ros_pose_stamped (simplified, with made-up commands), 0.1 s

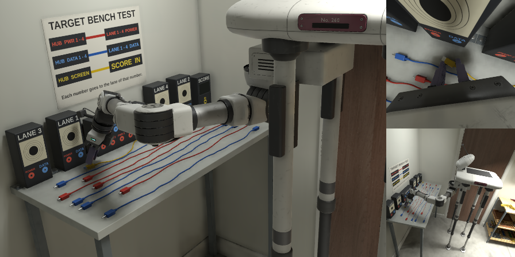R 777 244 886, 40 18 -90, 48 -87 4, 25. Base. Camera -333 999 1450, 61 -71 -35, -77 -63 -7
pose: {position: {x: 0.7773, y: 0.2437, z: 0.8864}, orientation: {x: -0.942, y: -0.249, z: -0.224, w: 0.036}}
gripper: {position: 0.0247}
base: {forward: 0.0000, left: 0.0000, turn_left: 0.000}

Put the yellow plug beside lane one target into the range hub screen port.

pose: {position: {x: 0.7777, y: 0.2444, z: 0.8874}, orientation: {x: -0.915, y: -0.332, z: -0.224, w: 0.048}}
